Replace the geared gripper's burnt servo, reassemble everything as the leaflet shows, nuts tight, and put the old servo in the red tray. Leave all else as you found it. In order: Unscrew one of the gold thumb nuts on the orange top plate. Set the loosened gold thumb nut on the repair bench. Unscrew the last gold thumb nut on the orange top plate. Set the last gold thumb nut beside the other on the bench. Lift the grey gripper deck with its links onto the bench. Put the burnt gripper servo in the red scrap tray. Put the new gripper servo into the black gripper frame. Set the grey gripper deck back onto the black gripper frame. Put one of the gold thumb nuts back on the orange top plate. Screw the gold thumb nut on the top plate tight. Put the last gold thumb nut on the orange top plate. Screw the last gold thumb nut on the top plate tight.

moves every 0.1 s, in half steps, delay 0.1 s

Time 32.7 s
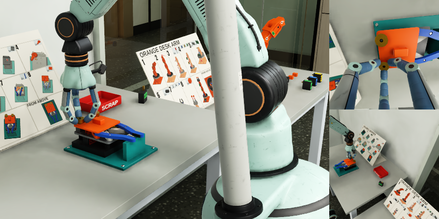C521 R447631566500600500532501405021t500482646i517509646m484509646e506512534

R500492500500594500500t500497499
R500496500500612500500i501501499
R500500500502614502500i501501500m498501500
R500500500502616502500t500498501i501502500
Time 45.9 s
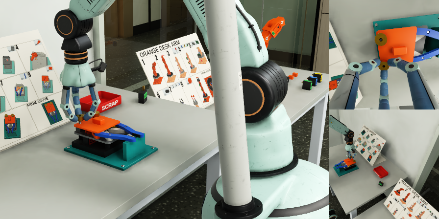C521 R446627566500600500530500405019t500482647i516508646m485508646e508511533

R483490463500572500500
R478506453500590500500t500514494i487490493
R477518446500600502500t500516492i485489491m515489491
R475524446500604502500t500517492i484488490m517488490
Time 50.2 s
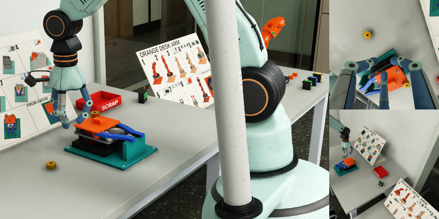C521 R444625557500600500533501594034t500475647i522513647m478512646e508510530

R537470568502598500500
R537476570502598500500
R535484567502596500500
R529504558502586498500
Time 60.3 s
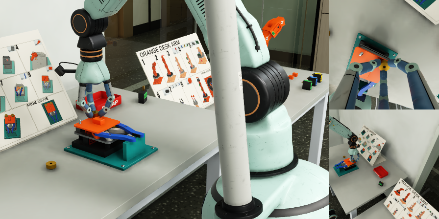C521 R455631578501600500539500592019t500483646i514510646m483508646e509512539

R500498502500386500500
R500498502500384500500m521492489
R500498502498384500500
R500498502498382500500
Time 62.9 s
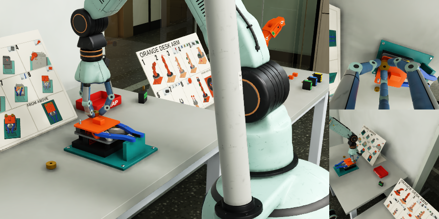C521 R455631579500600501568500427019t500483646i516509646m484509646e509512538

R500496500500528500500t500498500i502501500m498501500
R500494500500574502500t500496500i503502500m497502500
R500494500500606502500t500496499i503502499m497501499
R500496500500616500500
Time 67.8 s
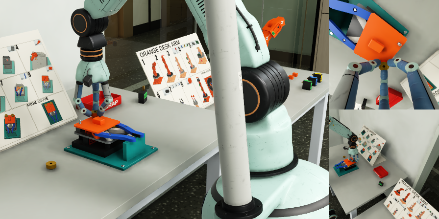C521 R455631579500600501405500531019t500482646i515508646m485509646e509512538

R500500502500382498500
R500500502498382498500
R500500502498384498500m517489490
R498500502500384500500
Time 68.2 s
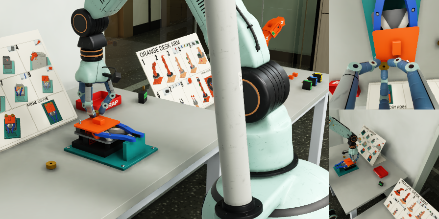C521 R455631578500600500416500445019t500483646i515508646m485509646e509512538

R498500502500386500500
R500500502500382498500
R498500502500382498500
R498500502500384500500
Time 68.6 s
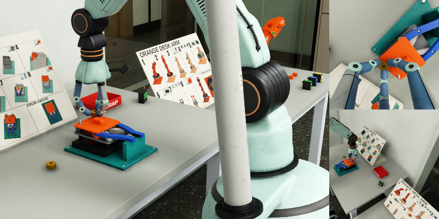C521 R455631578500600501490501401019t500483646i515509646m485509646e509512538

R498500502500384500500
R498500502500392498500t500515492i483487489
R498500502500434498500
hold
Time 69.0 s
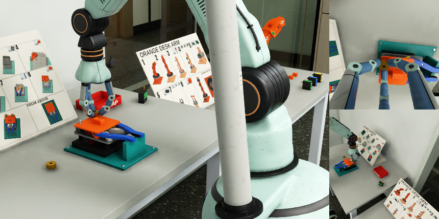C521 R455631579500600501565500424019t500483645i515509646m485509646e509512538

hold
R498500500500500500500
hold
hold
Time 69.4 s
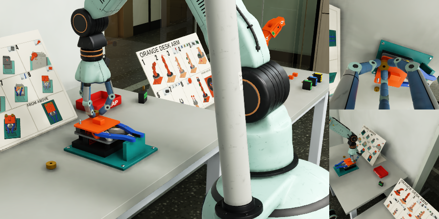C521 R455631579500600501568500427019t500483645i515508646m485509646e509512538

Rt500511495i486490492m513491493
R498500502500512502500t500504498i495497498m504497498
R498496502500554502500t500499500i501500500m499500500
R498494500500596500500t500497500i502501500m497501500
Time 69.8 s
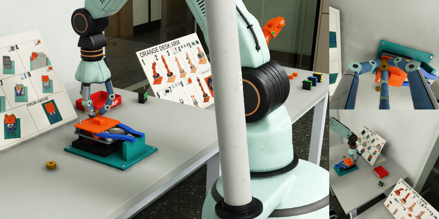C521 R455630579500600500554500416021t500482646i517509646m484511646e509512538

R498496500502612500500t500497500i502502500
R500498500502616502500
R500500500500618502500i500501499
R500500500500618502500
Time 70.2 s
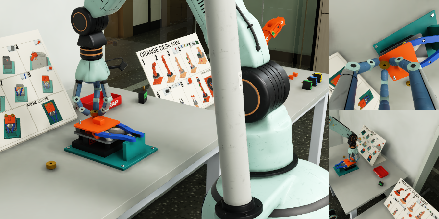C521 R455630579500600501471500404026t500479646i519511646m482511646e510512538

R500500500500618500500t500499500i501501500m499501500
R500500500500616500500t500498501m498501501
R500500500500616502500
R500500500502616502500
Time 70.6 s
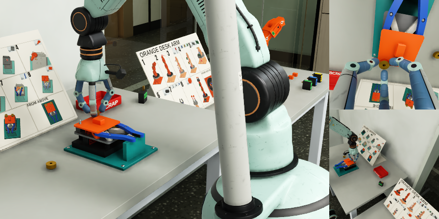C521 R455630579500600500407500463029t500477646i519511646m480512647e510512538

R500500500502618500500t500499500i501501501m499500500
R500500500500616500500
R500500500500616502500
R500500500500616502500
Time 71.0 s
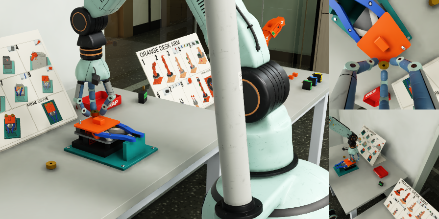C521 R455630579500600501413500549031t500477646i520512647m480512647e510512538

R500500500500616502500
R500500500502616502500
R500500500502618502500
R500500500500618502500
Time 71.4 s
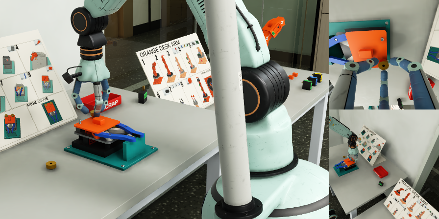C521 R455630579500600501483499599031t500477646i520512647m480512647e510512538

R502500500500616500500
R500500500500616500500
R500500500502618502500
R500500500502618502500
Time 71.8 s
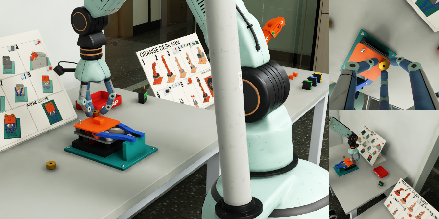C521 R455630579500600501566500575031t500477646i520512647m480512647e510512538

R500502500500616502500
R500506500500608500500
R500506500500568500500
R500502500500524500500
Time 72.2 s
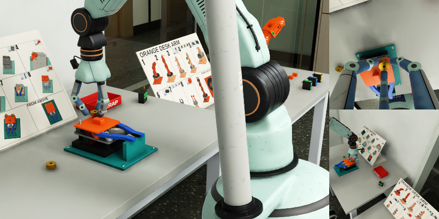C521 R455631579500600500599500512031t500477646i520512647m480512647e509512538

hold
hold
Rt500505500i495497500m505497500
R500500500500498500500
R500500500500496500500t500505500i495497500m505497500
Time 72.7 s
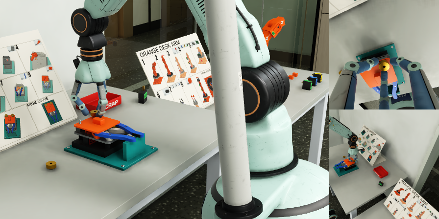C521 R455631579500600500599500510027t500479646i518511647m482511647e509512538

Rt500505500i495497499
R500500500500498500500t500502499i495497498m505497498
R500500500500488500500t500508496i488493493m513493493
R500500500500448500500t500511494i485491491m517491491
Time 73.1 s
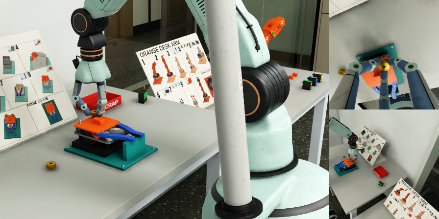C521 R455631579500600500599500514021t500482647i516509647m483509647e509512538

R500500500500408500500
R500500500500388498500t500511495m517491491
R500500500500384498500t500512494i484491490m518490489
R500498500500382500500t500514493i482490489m520489488
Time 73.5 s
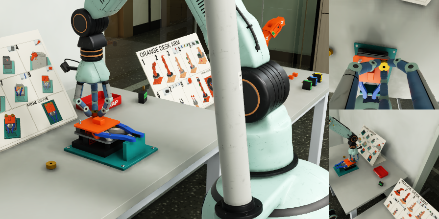C521 R455631579500600501567499574019t500483646i515509646m484509647e509512538

R500498500498384500500t500515493i481489489m521489488
R500500500498384498500
R500500500500386498500i481490489
R500498500500382500500
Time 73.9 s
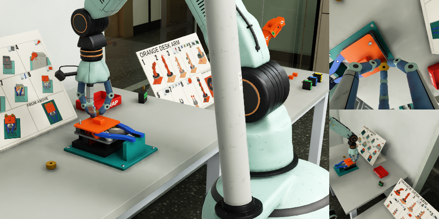C521 R455631578500600500485500599019t500483646i514508646m484508647e509512538

R500498502500384500500
R500500502500384498500
R500500502500384498500
R500500502498386498500
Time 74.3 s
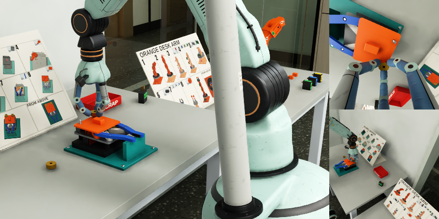C521 R455631578500600501414500551019t500482646i514508646m484508646e509512538

R500500502498384498500
R500500502500384500500
R498500502500382500500
R498500502500384498500
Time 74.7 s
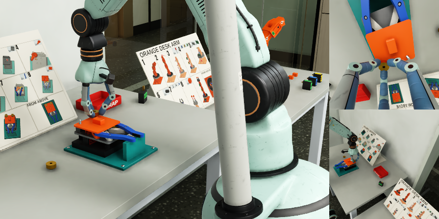C521 R455631578500600500406500466019t500483646i515508646m484509646e509512538

R498500502500384498500
R498500502500386498500
R498500502500384498500
R498498500498382500500
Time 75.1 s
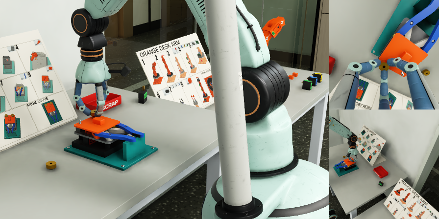C521 R455631579500600501467501405019t500483646i515508646m485509646e509512538

R498496500498384500500t500515492i480492489m520488487
R498496500500386500500
R498496500500390498500
R498496500500432498500
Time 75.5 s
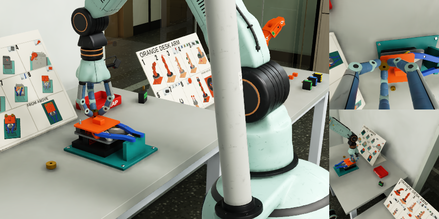C521 R455630579500600500552500415018t500483646i515508646m485509646e510512538

R500498500500478500500
hold
Rt500512494i483493491m517489490
R498496500500502500500t500509496i486495494m514490492
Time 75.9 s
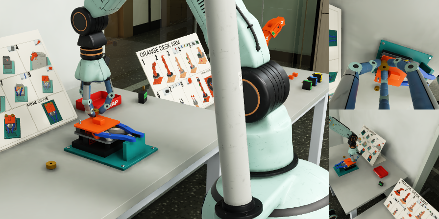C521 R455630579500600501568500427018t500483646i515509646m484509647e510512538

R498480498500510500500m515490492
R499466492500522500500t500510495i485494493m516490491
R496466469500542502500t500512494i483492491m518489489
R493478445500562502500t500510495i486494493m516491491
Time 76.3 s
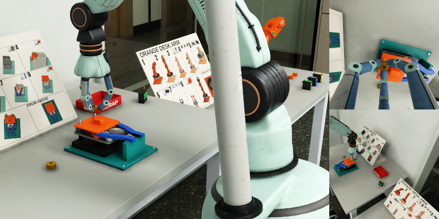C521 R455625577500600501558500419019t500483646i514509646m484509647e512509535

R492496424500580500500m517491490
R490514412500590500500t500512494i484492491m519490489
R488526406500596502500t500514493i482491489m521488487
R488530408500596502500i481491489
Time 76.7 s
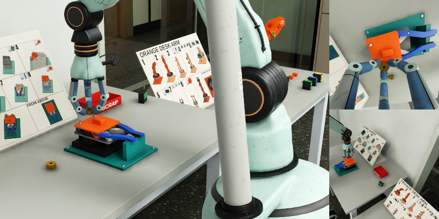C521 R453625560500600501500501400019t500483646i514509646m484509647e514507529

R488532408500598502500
R490534408498598502500m522488487
R490538410498596502500
R489544414498596502500
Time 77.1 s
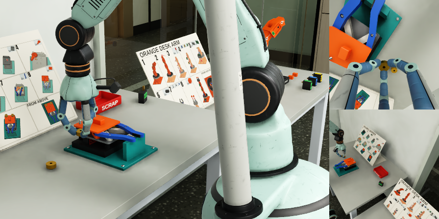C521 R450633539500600501432501426019t500483646i514509646m484509647e510508524

R491552428498590502500
R493554445500580502500
R496546467500560502500
R498538486498538502500
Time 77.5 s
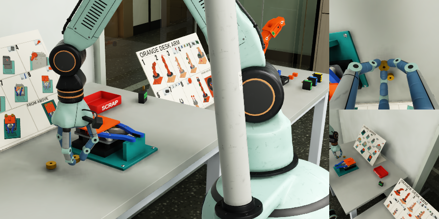C521 R449644525500600502402501481019t500483646i514509646m484509647e501512521

R499530496498518502500
R500520500t500512494i484493492m519490489
R500510500t500510496i487495494m516492492
Rt499510495i486494493m517491490
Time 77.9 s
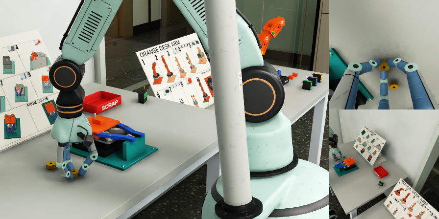C521 R449649524500600501400500493019t500483646i514509646m484509647e498514521

Rt499512494i484493492m519490489
Rt499514493i482492490m521489487
R500504500t500511495i486493493m517491491
Rt500504499i495498498m506497498
Rt500499500i501501500m499501500
Rt500497500i503502500m497502500
Rt500495500i504503500m496502500
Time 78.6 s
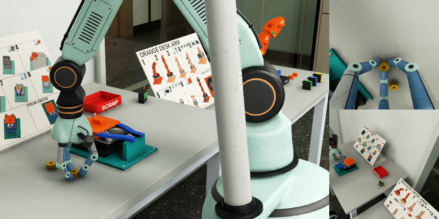C521 R449649524500600501400500493023t500481646i516510646m482510647e498514521

R500502502t500493500i506503500m496503500
Rt500494500i507504500m495503500
Rt500494501i507503501m496503501
Ri506502501m497503501
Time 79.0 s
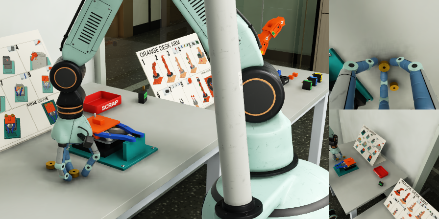C521 R449649524500600501400500493034t500475646i521513646m478512646e498514521

Ri504501501m498502500
Rt500505498i493496498m507496497
Rt500512496i484491494m516491493
Rt500516493i480489490m520488490
R500496500t500511496i486492493m514492493
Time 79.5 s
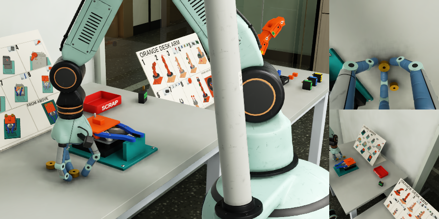C521 R449650524500600501400500493021t500480644i516509644m485509643e498514521

R500476500500502500500t500496501i499500500m501500500
R502458502500504500500t500470505i525515506m475515506
R505452509500510500500t500456503i542525504m457525504
R506456517500514500500t500458500i541524501m459524501
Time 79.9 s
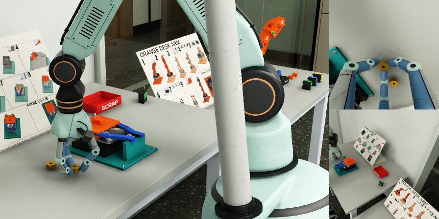C521 R449643524500600501400500495048t500464648i527515648m474515648e504511521

R507464523500516500500i525515497
R510468530500518498500
R512472534500516498500
R513474536500516500500m498501500
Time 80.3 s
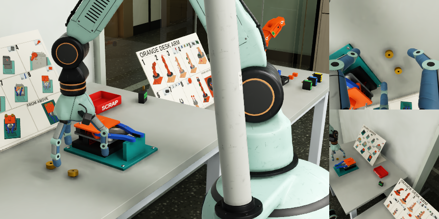C521 R451635530500600500400500508121t500431646i559534647m441534647e510508522

R513476538500518500500
R513478538500518500500
R513480538500516500500
R515482540502516500500
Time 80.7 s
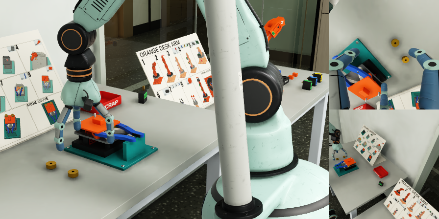C521 R454630538500600500402500521123t500431646i560535646m440535647e515506524

R515482540502516498500
R515482540500516498500
R513484540500516500500
R513486540500516500500
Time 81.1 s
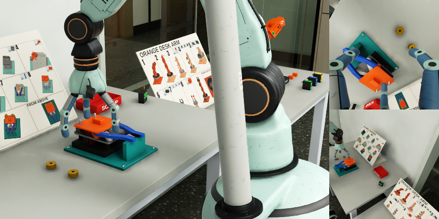C521 R457626547500600500406500533123t500431646i560535646m440535647e518504525

R515486542500516500500
R515488542502516500500
R515494542502518500500
R515500542500518498500
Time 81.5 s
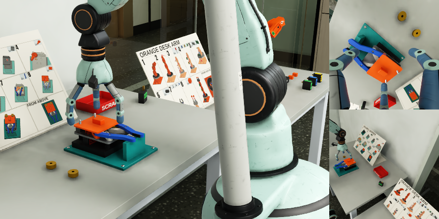C521 R460623557499600500410499544123t500431646i560535646m440535647e520504527

R513512536500516498500
R510524530500514500500
R506528517502510500500
R501526504502506500500
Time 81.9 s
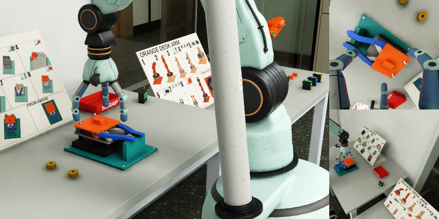C521 R462627564500600500416500555123t500431646i560535646m440535647e517506530

R500516500
hold
R500500500
hold
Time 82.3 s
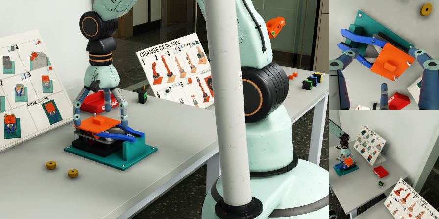C521 R462630564500600501417500556123t500431646i560535646m440535647e516506531

hold
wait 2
R500518500
R498536498498502500500
R498538498
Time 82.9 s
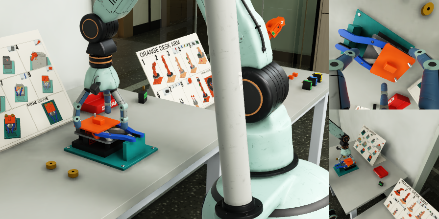C521 R462634564500600500418500557123t500431646i560535646m440535647e514508532

R500530500
R502522500
R500516500
R500510500
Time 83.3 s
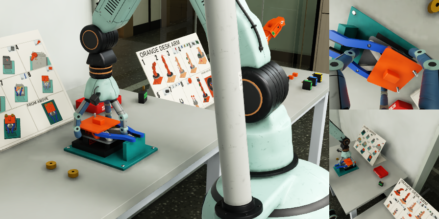C521 R462639564500600500418500557123t500431646i560535646m440535647e511510534

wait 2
Rt500506500i495497500m504498500
hold
Ri495497500m504498500
Ri495497500m504497500
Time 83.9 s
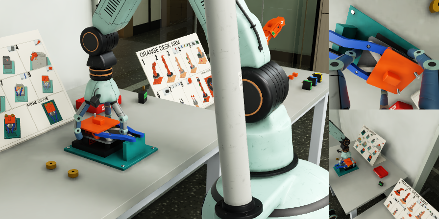C521 R462639564500600500418500557113t500436646i555532646m443533647e511510534

Rt500501500i495497500m504497500
Rt500502500i495497500m504497500
Rt500501501i496498501
Rt500506501i489494501m511495501
Rt500512501i482490500m518491501
Rt500514500i480489499m520490500
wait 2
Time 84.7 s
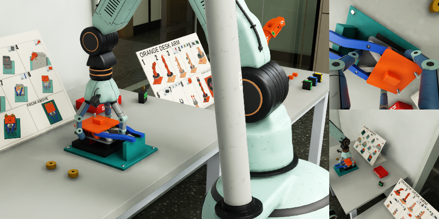C521 R462639564500600500418500557106t500438647i552529647m446530647e511510534

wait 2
R500486500
R500470500
R500462500
R500464500
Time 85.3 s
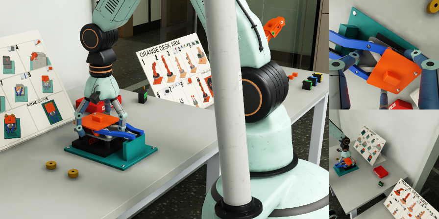C521 R462635564500600500418500557106t500439647i552529647m446530647e514508532

R500464500i480491500
R498462498
R495462491
R489466480
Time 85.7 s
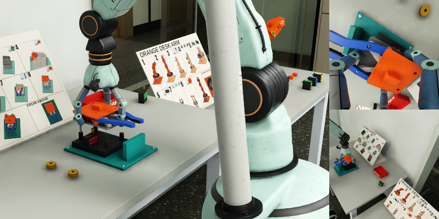C521 R462627564500600500418500557106t500439647i552529647m446530647e518505529

R477482461
R465500445
R458514436
R457524432i480492499
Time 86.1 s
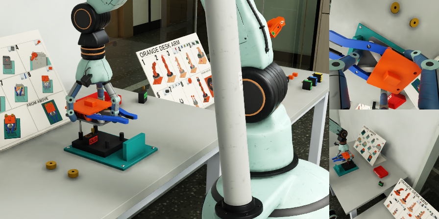C521 R456625554500600500418500557106t500439647i552529647m446530647e516505527

R457532430
R459536432
R460542434500498502500
R464546441
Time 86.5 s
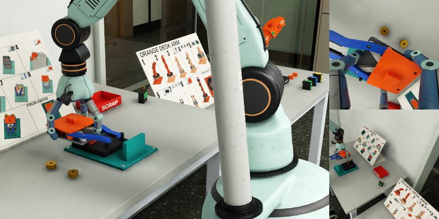C521 R447632539501600500418500557106t500439647i552529647m446530647e507509524

R472548454
R480546467
R489540480m520492500
R495530491
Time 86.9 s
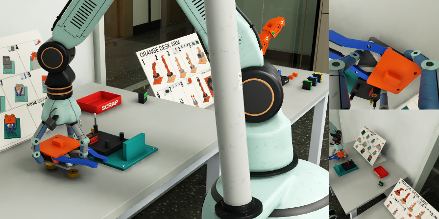C521 R441643529500600500417500556106t500439647i552529647m446530647e498515523

R500520498
R502516500
hold
R500502500
